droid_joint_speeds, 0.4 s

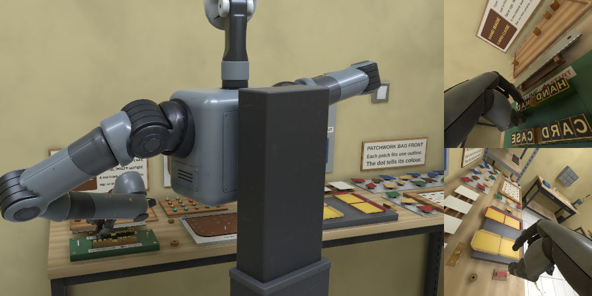R joints 107 121 -118 142 84 -111 168, 318 -457 223, 1 0 -100, -65 -76 -1, 12, tips 16 26 123, 25 66 125, 6 44 75, -13 40 67. L joints 32 59 -77 127 -6 -85 81, 470 171 39, 15 32 -94, -99 3 -15, 4, tips 16 -32 123, 25 -60 125, 6 -45 64, -14 -43 56. Torso joints 718. Base. Camera -787 705 578, 77 -61 -21, -62 -78 0

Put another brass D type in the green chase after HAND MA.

[0.01, 0.01, 0.01, 0.00, 0.00, -0.01, -0.01, 0.87, 0.000, 0.000, 0.000, 0.000, 0.000, 0.000, 0.000, 0.000, 0.000, 0.000, 0.000, 0.000, 0.05, 0.04, -0.02, 0.05, 0.05, -0.03, 0.01, 0.94, -0.007, 0.026, 0.006, 0.002, -0.027, 0.008, 0.000, 0.000, 0.000, 0.000, 0.000, 0.000, -0.003, 0.000, 0.000, 0.000]
